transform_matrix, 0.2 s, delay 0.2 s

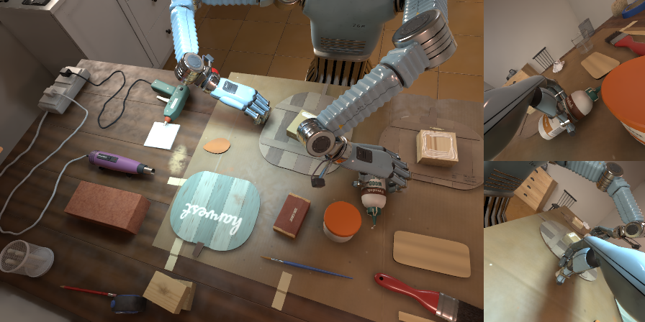R 480 -222 24, 0 0 -100, 0 100 0, 25, tips 16 69 126, 25 110 127, 6 111 127, -11 111 122, -27 114 106. L 649 164 33, 0 0 -100, 15 -99 0, 70, tips 16 -46 128, 25 -132 128, 6 -132 127, -11 -133 122, -27 -135 106. Camera 1020 49 774, -42 -29 -86, -31 94 -16
right matrix: -1.000 0.002 0.000 0.480 0.002 1.000 0.002 -0.222 0.000 0.002 -1.000 0.024; gripper: 0.025; thumb: 0.016 0.069 0.126; index: 0.025 0.110 0.127; middle: 0.006 0.111 0.127; ring: -0.011 0.111 0.122; little: -0.027 0.114 0.106
left matrix: 0.989 0.148 0.002 0.649 0.148 -0.989 -0.003 0.164 0.001 0.003 -1.000 0.033; gripper: 0.070; thumb: 0.016 -0.046 0.128; index: 0.025 -0.132 0.128; middle: 0.006 -0.132 0.127; ring: -0.011 -0.133 0.122; little: -0.027 -0.135 0.106

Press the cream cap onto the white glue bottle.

right matrix: -1.000 0.003 0.000 0.480 0.003 1.000 0.001 -0.223 0.000 0.001 -1.000 0.020; gripper: 0.024; thumb: 0.016 0.068 0.127; index: 0.025 0.107 0.127; middle: 0.006 0.108 0.127; ring: -0.011 0.109 0.122; little: -0.027 0.111 0.106
left matrix: 0.988 0.156 0.000 0.648 0.156 -0.988 -0.003 0.164 0.000 0.003 -1.000 0.027; gripper: 0.069; thumb: 0.016 -0.045 0.128; index: 0.025 -0.129 0.128; middle: 0.006 -0.130 0.127; ring: -0.011 -0.130 0.122; little: -0.027 -0.133 0.106
